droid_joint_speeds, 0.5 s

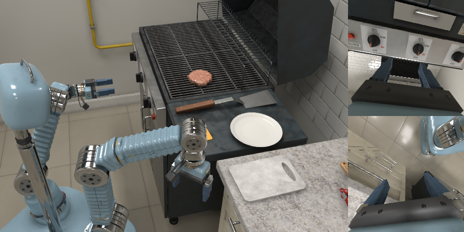R joints 68 -25 11 78 -7 109 -60, 164 -469 932, 0 0 -100, 0 100 0, 94. L joints -51 38 -88 115 116 91 -126, 583 196 817, 71 -70 0, 70 71 0, 70. Torso joints 237. Camera -475 -797 1819, 66 40 -64, 52 -85 0

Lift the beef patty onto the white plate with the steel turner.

[-0.08, -0.08, 0.08, 0.05, 0.02, -0.01, -0.02, 0.36, 0.00, 0.00, 0.00, 0.00, 0.00, 0.00, 0.00, 0.26, 0.000]
